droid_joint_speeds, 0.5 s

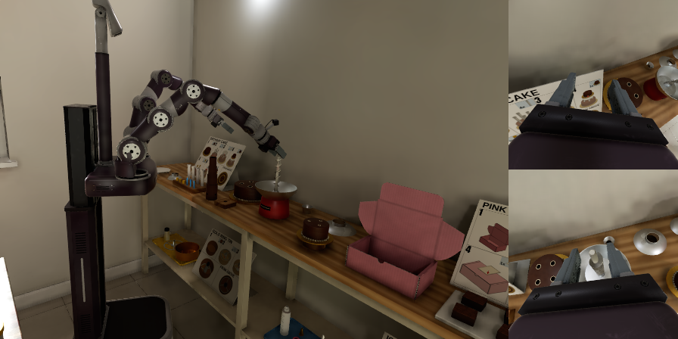R joints 2 40 -6 89 69 18 98, 697 -143 299, 75 26 -61, 33 -94 0, 50. L joints 26 15 8 102 -104 -28 -96, 577 331 350, 80 -11 -59, -13 -99 1, 62. Torso joints 738. Base. Camera 128 -1441 543, 32 92 -23, 95 -31 7

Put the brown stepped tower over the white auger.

[0.00, -0.63, 0.41, 0.61, 1.08, 0.13, -1.26, 0.00, 0.00, 0.01, 0.00, -0.01, -0.01, 0.00, 0.01, 0.34, 0.000, 0.000, 0.000, 0.000]
